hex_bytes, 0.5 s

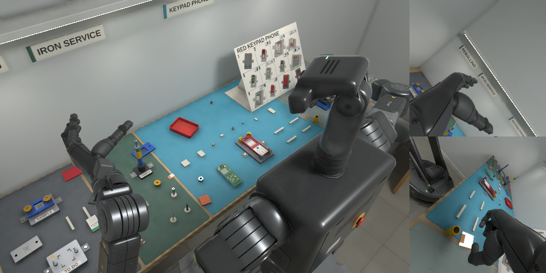R 463 895 1056, -14 98 17, -78 0 -62, 25, tips 16 19 106, 16 75 108, 6 43 75, -10 41 66, -22 39 60. L -217 443 477, 12 -7 99, 99 1 -12, 96, tips 15 12 123, 21 -106 124, 4 -106 125, -13 -107 122, -28 -104 102. Base. Camera 1743, 1 71 70, 100 -1 0

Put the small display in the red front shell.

7FD7CEA227B7A9F522BE18008008008008008008008008008008008008008008007FF7FE805800800800000800800800800800800800800800800800800800800800800800800
